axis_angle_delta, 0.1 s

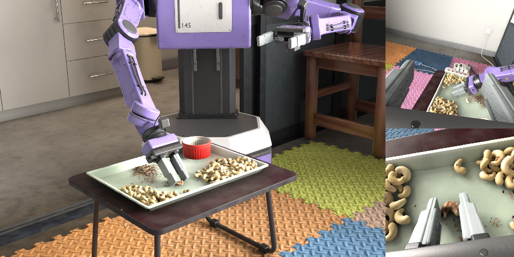R 697 -46 313, 51 50 -70, 70 -71 1, 28. L 462 226 640, 81 -58 -8, -58 -81 -1, 94. Camera 2064 99 884, -95 -7 -30, -7 100 -3

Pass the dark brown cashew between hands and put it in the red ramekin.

right position: 0.0 0.0 0.0; rotation: 0.15 -0.68 -0.72 0.2; gripper: 2.6
left position: 0.0 0.0 0.0
